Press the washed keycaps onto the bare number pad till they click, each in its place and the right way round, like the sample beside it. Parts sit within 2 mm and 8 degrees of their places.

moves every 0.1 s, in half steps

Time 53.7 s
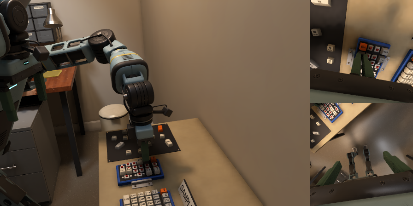C524 R418571410500600500478500402110e398531337 L485631437501600499519499402005e453554505

L500532502
hold
hold
L500510502e498496498
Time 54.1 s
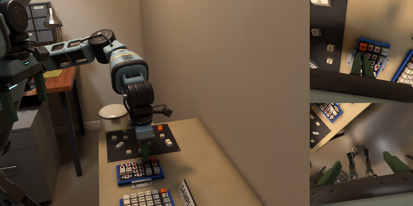C524 R418571410500600500478500402110e398531337 L485631437501600500519499402005e453554505

L500490504502500500517
L504484522503496490500
L506482544502492482500
L508490574501488486500
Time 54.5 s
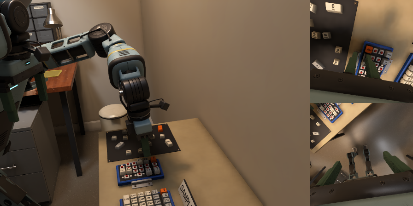C524 R419571410500600500478500402110e398531337 L485628443508600502522500403022e452549509

L514496597501482494500
L518498609500480500500
L516500609500480502500e484492588
L513506605500482500500e483494576
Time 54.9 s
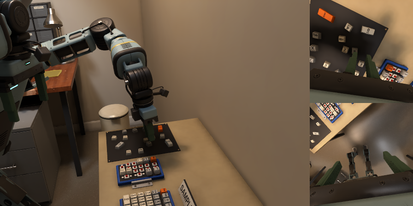C524 R419571410499600500478500402110e398531337 L489628466509600503536500407022e450547527

L512514595500484500500
L511518575500486500500
L508520551502490502500
L504514526
